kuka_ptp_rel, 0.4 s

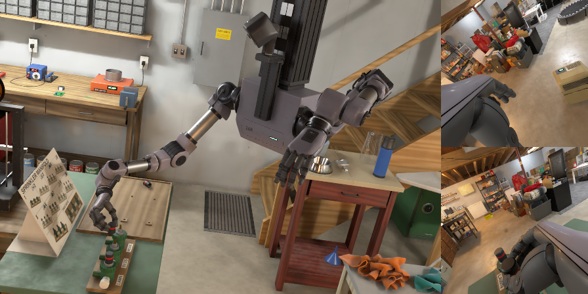R joints 29 17 61 75 -61 -4, 631 -234 164, 0 85 -53, 100 0 0, 21, tips 15 29 124, 22 66 125, 5 65 125, -12 43 56, -28 40 51. L joints -23 143 74 -26 44 166, 592 425 634, 0 0 -100, -100 0 0, 96, tips 15 12 123, 26 -105 124, 5 -106 125, -16 -106 122, -40 -102 103. Torso joints 792. Base. Camera 1706 973 1148, -76 -55 -36, -62 76 16

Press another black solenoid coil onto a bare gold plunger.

R: PTP_REL {A1 -1.01, A2 -1.94, A3 1.81, A4 -2.65, A5 0.92, A6 1.17}
R: GRIP(6.5)
